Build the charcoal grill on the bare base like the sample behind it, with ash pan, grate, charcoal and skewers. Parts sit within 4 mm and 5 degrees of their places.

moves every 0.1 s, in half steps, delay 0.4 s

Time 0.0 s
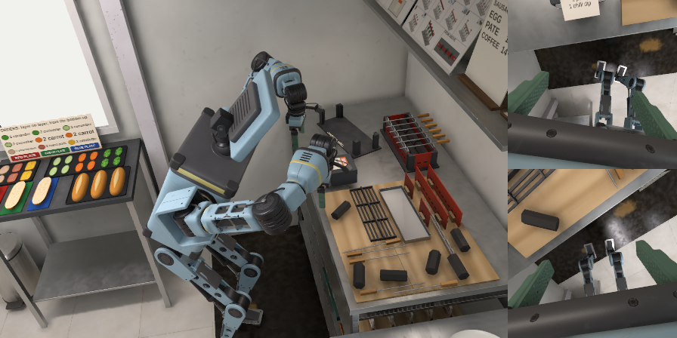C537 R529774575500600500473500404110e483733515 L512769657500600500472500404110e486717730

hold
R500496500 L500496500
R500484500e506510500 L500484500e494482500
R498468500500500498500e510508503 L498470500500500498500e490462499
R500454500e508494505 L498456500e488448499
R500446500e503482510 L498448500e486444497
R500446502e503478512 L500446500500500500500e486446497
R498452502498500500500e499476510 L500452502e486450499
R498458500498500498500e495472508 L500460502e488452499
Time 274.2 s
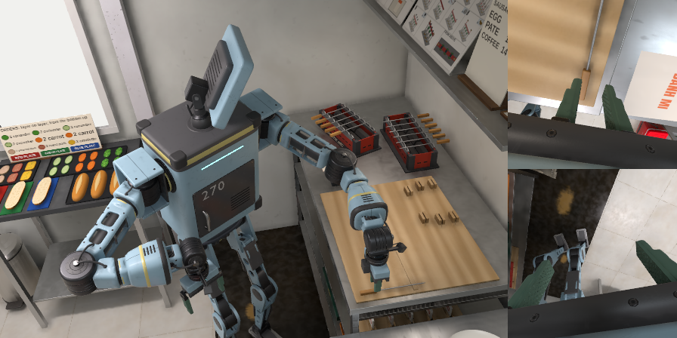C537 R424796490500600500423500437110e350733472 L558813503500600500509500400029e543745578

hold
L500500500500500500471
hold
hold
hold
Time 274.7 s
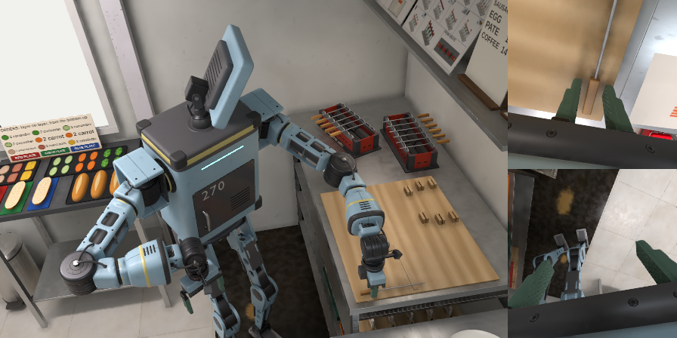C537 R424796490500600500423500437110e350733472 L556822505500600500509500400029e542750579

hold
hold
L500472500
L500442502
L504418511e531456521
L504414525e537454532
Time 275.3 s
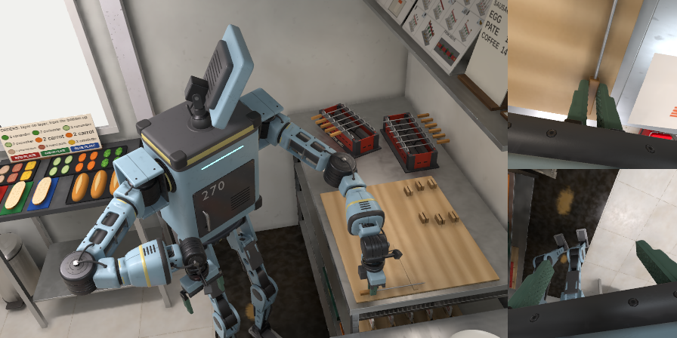C537 R424796490500600500423500437110e350733472 L557822505500600500509500400012e542750579

L508414548502498500500e546458556
L511422571502496500500
L517442594500496502500
L519464610500496502500
L521484623502494502500
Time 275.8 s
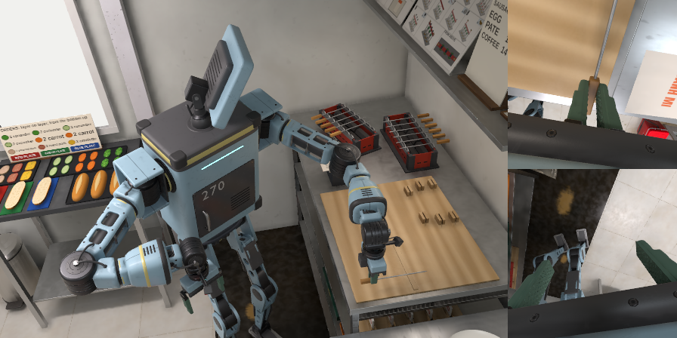C537 R424796490500600500423500437110e350733472 L557807507500600499509499400012e549742584

L522498629502494500500
L523504633502494500500e517488630
L523504635500494502500e507484633
L521504633500494502500e495484629
L521506633502494500500e484482627
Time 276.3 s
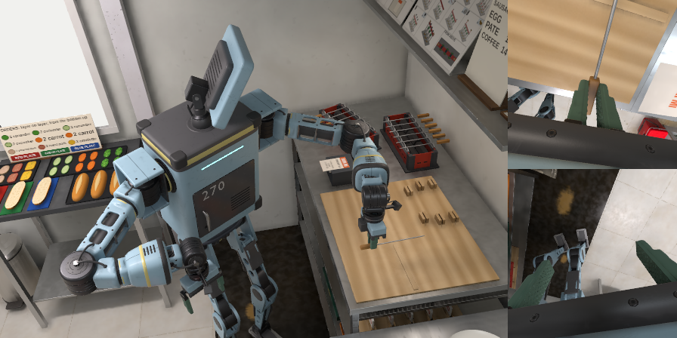C537 R425796490500600500423500437110e350733472 L562793533500600499513499401012e561737611

L519506633502494500500
L515504632500494500500
L511504633500494502500
L509502635500494502500
L507504633502494500500
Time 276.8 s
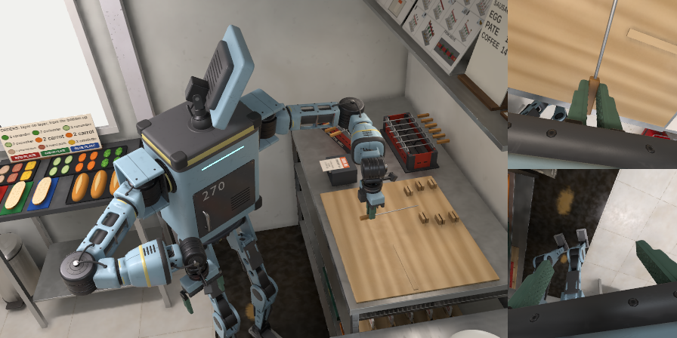C537 R425796490500600500423500437110e350733472 L568795572500600500519500402012e560732652

L505504632502496500500
L503504632500496500500
L500502636500494500500e418462580
L496502635500494500500e416466569
L495504633500494500500e415466559
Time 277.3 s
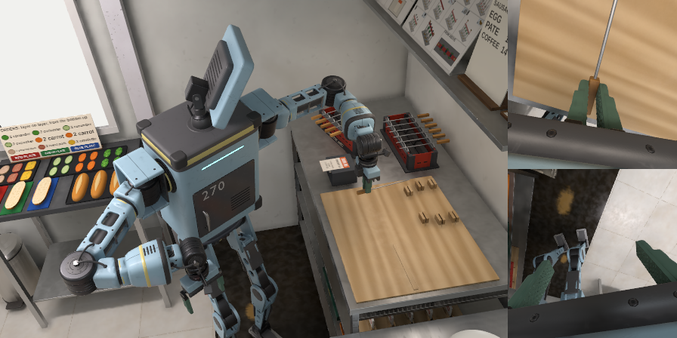C537 R425796490500600500423500437110e350733472 L571796604500600499524499403012e548725677

L493504633502494500500e417468549
L491502632502494500500e420472542
L491502634500494500500e424476534
L489504634500494500500e427480529
L487504634500494500500e434488522
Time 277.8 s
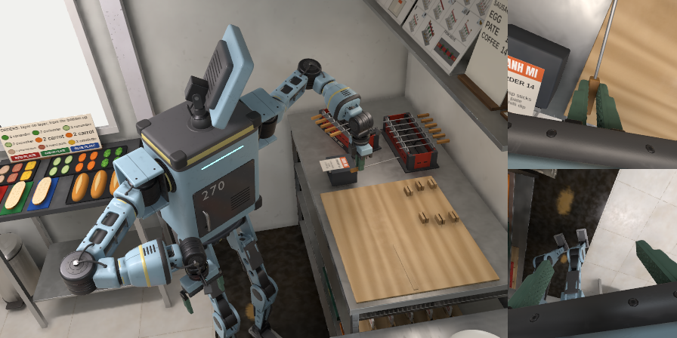C537 R424796490500600500423500437110e350733472 L571797640500600499528499404012e526714697

L485502631500494500500e438492518
L484502627500494500500e449498514
L485504621502496500500e458504511
L487504595502496500500
L491502565
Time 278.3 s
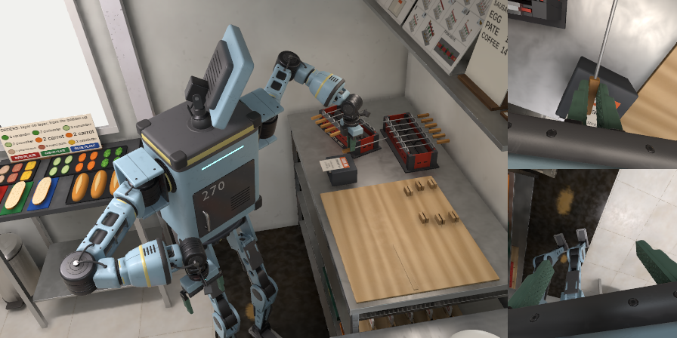C537 R425796490500600500423500437110e350733472 L568798679500600499534499406012e503708707

L497500532
L498500510
hold
hold
L500514500
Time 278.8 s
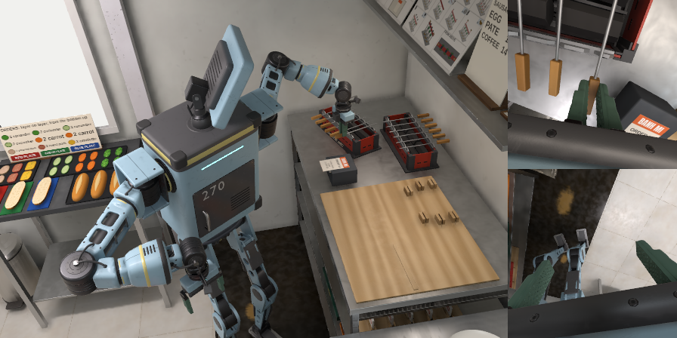C537 R424796490500600500423500437110e350733472 L565799703500600499537499407012e496709709

L500528500
L500530500
L502522498
L500510500
L498504500
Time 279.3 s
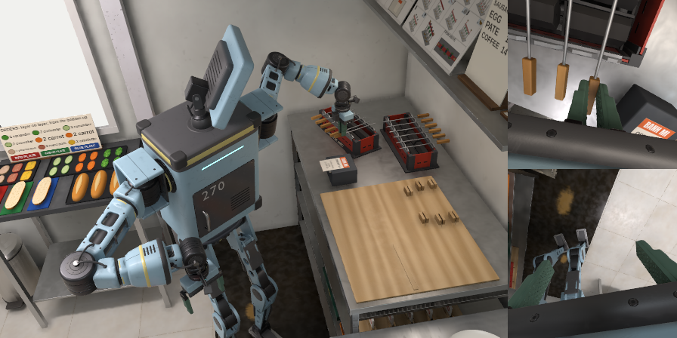C537 R424796490500600500423500437110e350733472 L565802705500600499537499407012e497710709

hold
L500502500
hold
L500502500500500500511
hold
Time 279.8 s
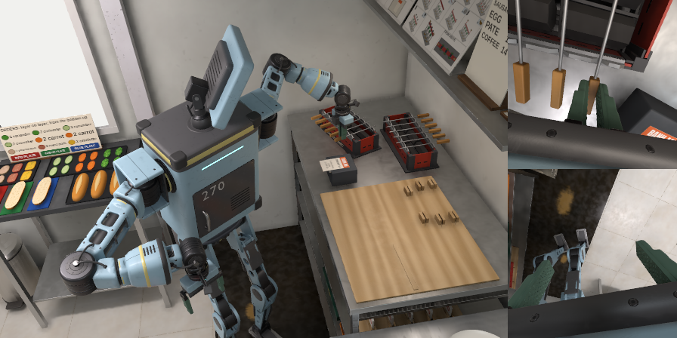C537 R424796490500600500423500437110e350733472 L565804705500600499537499407012e497712709

hold
hold
hold
hold
L500472498
L497442495
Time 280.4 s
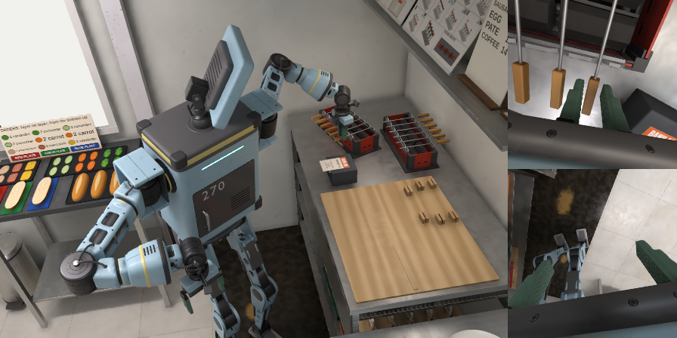C537 R425796490500600500423500437110e350733472 L565805705500600499537499407023e497712709

L486418488
L475408478e454460499
L465404468e446460497
L462410461e444464495
L471440469498500502500e455508505
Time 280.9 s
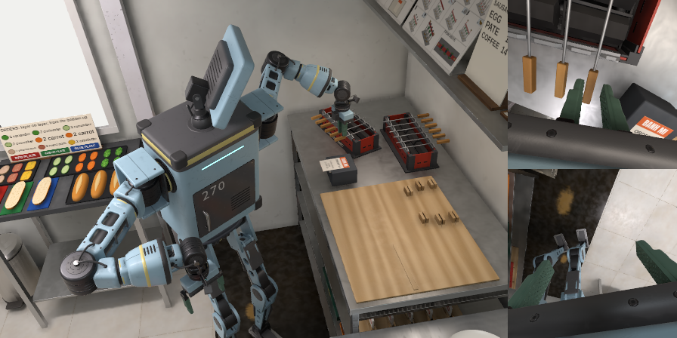C537 R425796490500600500423500437110e350733472 L564797704500600499537499407023e495709709

L483470481e467562517
L491488491e476600521
L493490491e487628516
L492488489e499648504
L493490493e509620495
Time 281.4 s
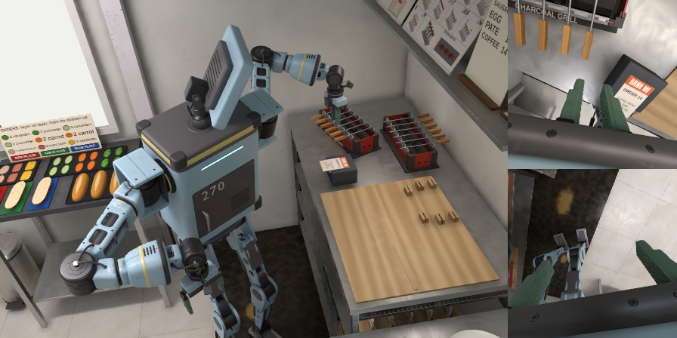C537 R424796489500600500423500437110e350733472 L556775696500600499537499407023e481706710

L496496497e509558495
Le504514499
hold
hold
hold
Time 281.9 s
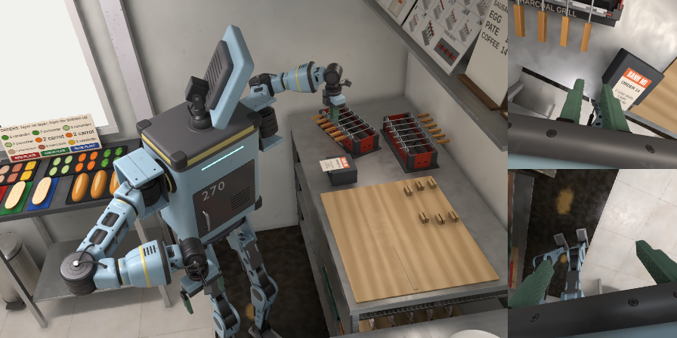C537 R425796490500600500423500437110e350733472 L554772695501600499537499407023e480735711

hold
hold
hold
hold
hold
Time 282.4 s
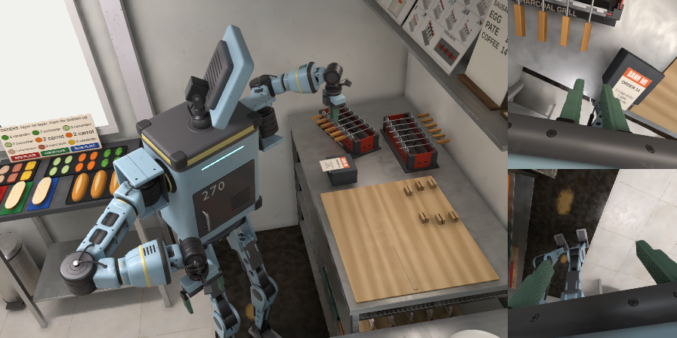C537 R425796490500600500423500437110e350733472 L554772695500600499537499407023e480735711

hold
hold
hold
hold
hold
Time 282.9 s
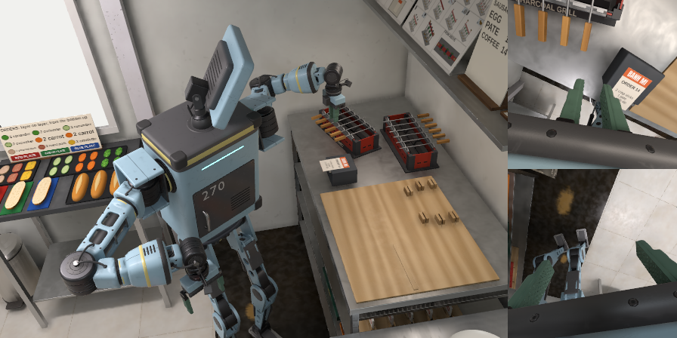C537 R425796490500600500423500437110e350733472 L554772695500600499537499407023e480735711

done
